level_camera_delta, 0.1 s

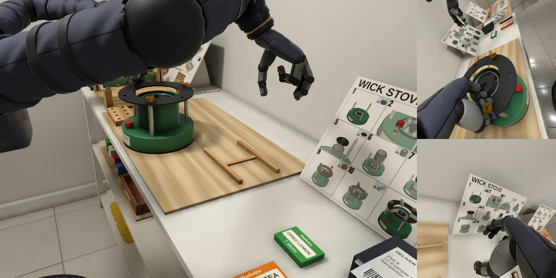R 162 217 694, 0 100 1, 99 0 -13, 56, tips 15 11 124, 24 82 125, 6 82 126, -10 40 66, -21 39 60. L -238 294 1030, 1 100 -1, -83 1 56, 17, tips 15 -31 124, 24 -61 126, 6 -64 125, -10 -43 56, -22 -42 51. Base. Camera 479, 1 43 90, 100 -2 0

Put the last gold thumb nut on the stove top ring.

R500500501500500500500t500500500i500500500m500500500l500500500 L500501501499545501485t499488496i499507498m500507498r500501500l500500500 B500500500
